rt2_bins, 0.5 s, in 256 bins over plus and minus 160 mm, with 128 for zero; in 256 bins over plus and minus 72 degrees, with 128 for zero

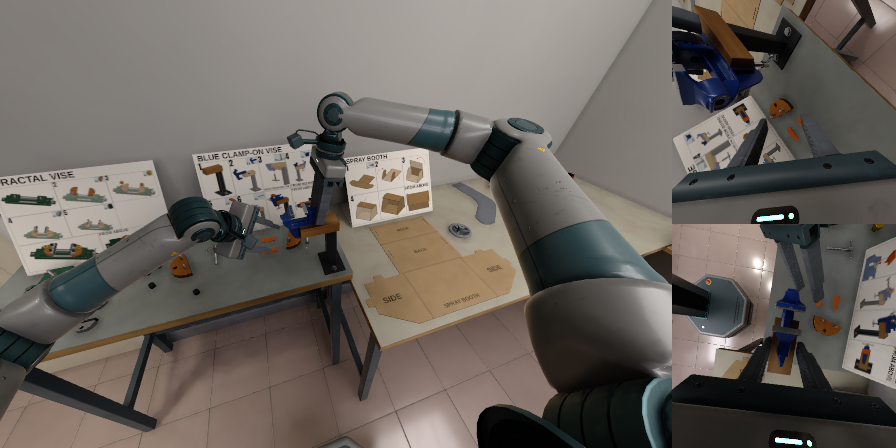R 623 -122 1109, -1 22 -98, 100 3 0, 46. L 662 15 1023, 50 -44 -75, -58 48 -66, 61. Base. Camera 138 -25 1484, 73 -23 -64, -30 -96 0

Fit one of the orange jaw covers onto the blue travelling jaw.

0 127 115 162 130 128 128 163 162 135 114 176 141 88 133 128 128 128
